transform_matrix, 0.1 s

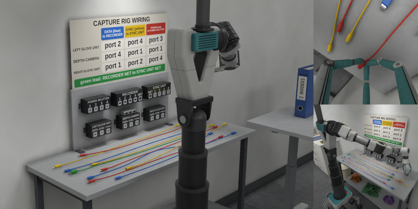R 521 -705 50, -5 -25 -97, 99 9 -8, 5, tips 0 -13 197, 4 6 195, -5 5 196. Base. Camera -1193 1428 843, 68 -69 -26, -71 -70 1
matrix: -0.103 0.993 -0.054 0.521 0.965 0.086 -0.249 -0.705 -0.243 -0.078 -0.967 0.050; gripper: 0.005; thumb: 0.000 -0.013 0.197; index: 0.004 0.006 0.195; middle: -0.005 0.005 0.196
base: 0.000 0.000 0.000

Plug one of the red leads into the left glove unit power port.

matrix: -0.102 0.993 -0.055 0.522 0.966 0.086 -0.246 -0.705 -0.239 -0.078 -0.968 0.060; gripper: 0.009; thumb: 0.000 0.005 0.191; index: -0.011 -0.007 0.187; middle: 0.012 -0.008 0.188
